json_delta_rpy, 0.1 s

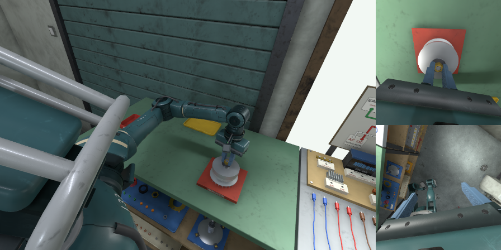R 384 -317 322, 0 0 -100, 0 -100 0, 110. L 464 297 116, 0 0 -100, -63 77 0, 18. Base. Camera 202 -155 633, 17 80 -58, 98 -18 4

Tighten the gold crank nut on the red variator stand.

{"left": {"rotation": {"roll": -0.1, "pitch": 0.0, "yaw": -11.3}, "grip": 0.00}}
